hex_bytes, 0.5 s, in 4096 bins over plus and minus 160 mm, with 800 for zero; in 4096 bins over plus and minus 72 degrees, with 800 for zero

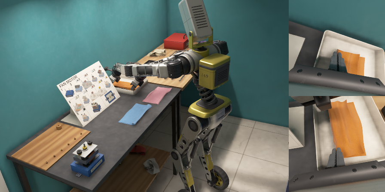R -150 940 1882, -45 81 38, 46 -15 87, 2. L -326 941 1974, -45 81 37, 46 -15 88, 2. Base. Camera 970, -3 47 88, 100 7 0

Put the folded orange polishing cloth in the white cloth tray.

7F67EF8058047FB80BFFF7FC7EA8078057F6806FFF800800800
